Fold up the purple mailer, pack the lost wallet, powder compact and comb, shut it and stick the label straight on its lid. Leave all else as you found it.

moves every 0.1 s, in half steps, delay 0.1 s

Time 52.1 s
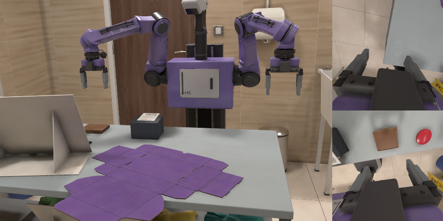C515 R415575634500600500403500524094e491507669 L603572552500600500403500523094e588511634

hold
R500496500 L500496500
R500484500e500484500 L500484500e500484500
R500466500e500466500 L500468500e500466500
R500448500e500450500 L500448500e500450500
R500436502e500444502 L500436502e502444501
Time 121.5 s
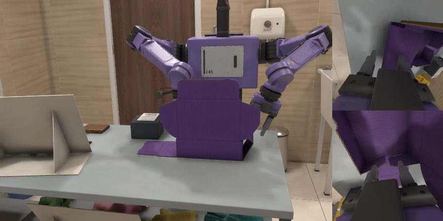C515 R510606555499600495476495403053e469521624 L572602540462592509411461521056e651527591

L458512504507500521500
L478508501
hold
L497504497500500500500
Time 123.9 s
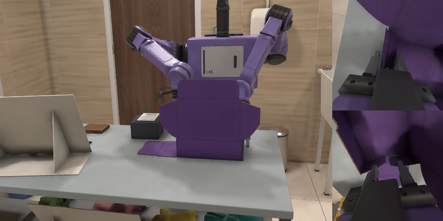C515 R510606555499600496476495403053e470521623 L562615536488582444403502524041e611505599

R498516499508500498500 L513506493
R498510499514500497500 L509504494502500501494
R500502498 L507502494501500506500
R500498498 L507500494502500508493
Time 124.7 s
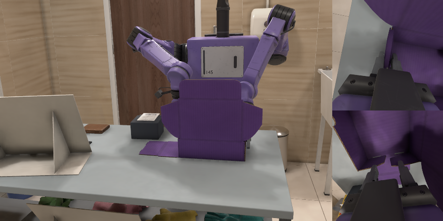C515 R510605555501600501476501403054e471521623 L564616535486582444403500524021e614505598

hold
L498502500500500500490
L498502500500500500490
L498502500500500500491
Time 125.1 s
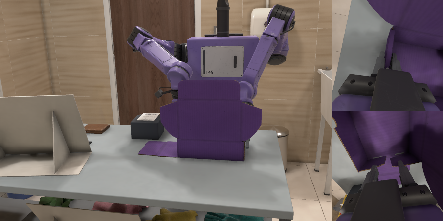C515 R510605555501600501476501403054e471521623 L564616535486582444403500524015e613505598

L500502500500500498493
hold
hold
hold
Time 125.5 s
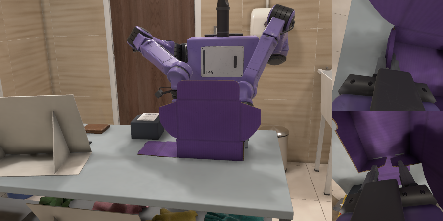C515 R510605555501600501476501403054e471521623 L564616535487582444403500524013e613505598

hold
L498510499
L498518499500502500505
L498526499
L500534498500502500509
L500542498
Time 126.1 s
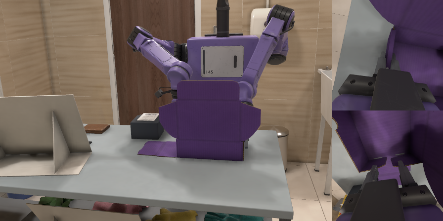C515 R510605555501600501476501403054e471521623 L564616535487582444403500524013e613506598

L500534498
L500532498
hold
L501530496497500495500
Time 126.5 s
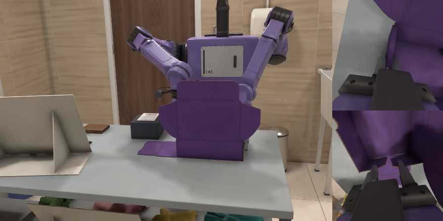C515 R510605555501600501476501403054e471522623 L564618536487582445403500524014e612507597

L503528495496500491510
L503528495494500485500
L503528495492500485500
hold
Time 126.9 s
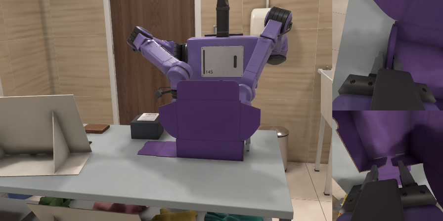C515 R510605555501600501476501403054e471522623 L564619536490583445403504524024e610507598

L499526494492500494500
hold
hold
L499526494491498498494
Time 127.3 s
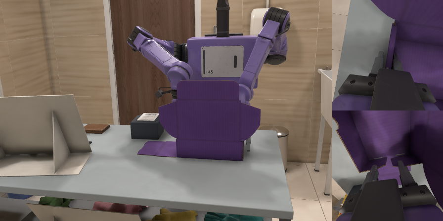C515 R510605555501600501476501403054e471522622 L565619536493583445403508525024e609508598

hold
hold
hold
hold
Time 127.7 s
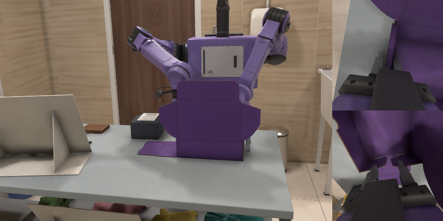C515 R510605555501600501476501403054e471522622 L565619536493583445403508525022e609508598

L499524494
L499522494
L499520494
hold
L499520494493498498503
hold
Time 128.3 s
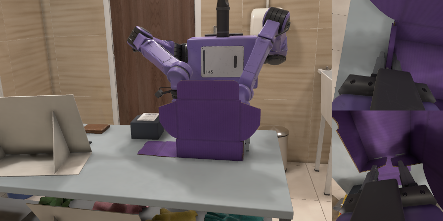C515 R510605555501600501476501403054e471522623 L565619536493583445404508525018e609507598

hold
hold
hold
hold
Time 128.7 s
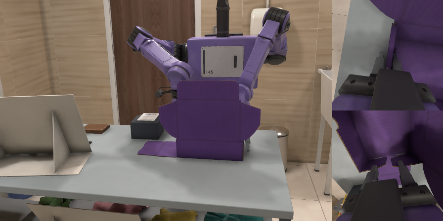C515 R510605555501600501476501403054e471522623 L565619536493583445404509525021e609507598

hold
R501488496
R501472496502502500500
R491464498502516500500
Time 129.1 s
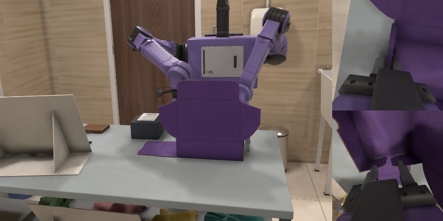C515 R510604555501600501476501403054e471521623 L565619536493583445404509525021e609507598

R480466501502530500503
R464480505502542500500
R456492507501546498503
R452502508501546498500e473494523
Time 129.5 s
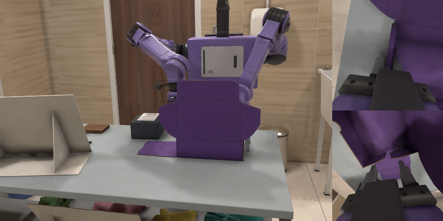C515 R507598556501600502460502408060e470517625 L565619536493583445404509525021e608508598

R452508508501546498500
R451510508501546498500
R451510510501546498500
R453510510501546498500
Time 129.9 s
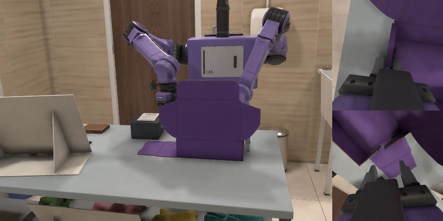C515 R499599558503600501437503422060e466516629 L565619536493583445404509525021e609508598

R452512508501546498500
R452512508503546497500
R452512508503546497500
R452512508502546500500e480500519
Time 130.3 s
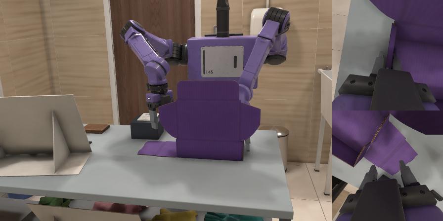C515 R491600560505600501419505442060e462515632 L565619536493583445404509525021e609508598

R452514508502548500500
R452518508502548500500
R454522507501546498500
R461530508501546498500
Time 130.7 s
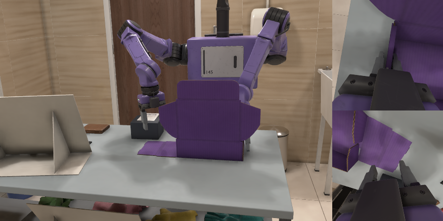C515 R483602562506600500406506467060e459515635 L565619536493583445404509525021e609508598

R468536506501546498500
R478544503501546498500
R487548499501546498500
R495550497501546498500
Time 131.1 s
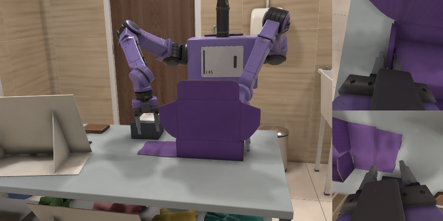C515 R478608564507600499400507493060e458515637 L565619536493583445404509525021e609507598

R497550497502544500500e505512486
R499536496502532500500
hold
hold
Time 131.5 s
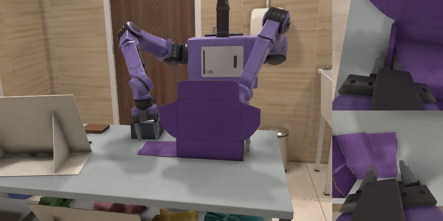C515 R478615564507600498402508516060e459517635 L565619536494583445404509525021e608507598

R499504496
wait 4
R498504492
R498506492
R498506492
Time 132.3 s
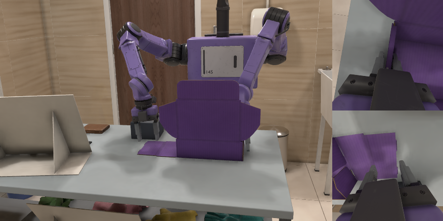C515 R478615563508600498402508517060e459517634 L565619536494583445404509525021e608507598

hold
hold
hold
R499522494
R499540494500498500500
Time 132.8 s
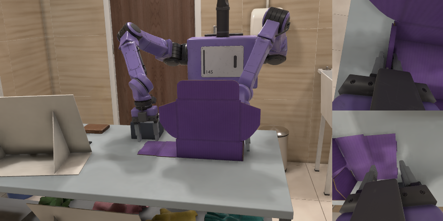C515 R478616563508600498402508517060e459518634 L565619536494583445404509525021e608507598

R499548494
R500540494
R507524494
R513512493
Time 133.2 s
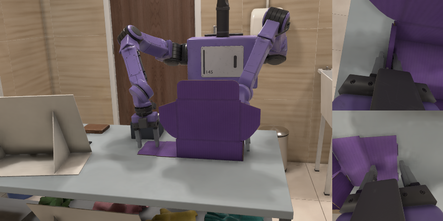C515 R478622563508600498402508516060e459520632 L565619536494583445404509525021e608507598

R513502493
R511498493498500499500
R507494494485502500500 L497520495
R504492493471502501500
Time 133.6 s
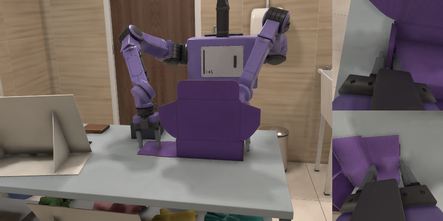C515 R479622562507600497402507517061e461520631 L565619536494583445404509525021e608507598

R507494494462504503500
R507496494459504502500e490462535
R507498496469504502500e496472524
R507498494483506498500e497486513
